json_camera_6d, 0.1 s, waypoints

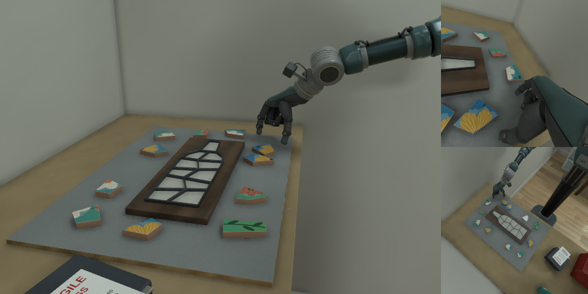R 135 -33 965, -20 96 21, -61 -29 74, 52, tips 15 1 124, 15 93 125, 6 43 74, -10 40 66, -21 39 59. Base. Camera 354, 0 -93 -36
{"arm": {"position": [0.135, -0.033, 0.965], "rotation": [-0.772, -0.016, -0.636, -0.605, -0.289, 0.742], "gripper": 0.052, "thumb": [0.015, 0.001, 0.124], "index": [0.015, 0.093, 0.125], "middle": [0.006, 0.043, 0.074], "ring": [-0.010, 0.040, 0.066], "little": [-0.021, 0.039, 0.059]}, "base": [0.000, 0.000, 0.000]}

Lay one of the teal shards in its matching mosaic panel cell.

{"arm": {"position": [0.125, -0.054, 0.935], "rotation": [-0.772, -0.016, -0.636, -0.605, -0.289, 0.742], "gripper": 0.052, "thumb": [0.015, 0.001, 0.124], "index": [0.015, 0.092, 0.126], "middle": [0.006, 0.043, 0.074], "ring": [-0.010, 0.040, 0.066], "little": [-0.021, 0.039, 0.060]}, "base": [0.000, 0.000, 0.000]}
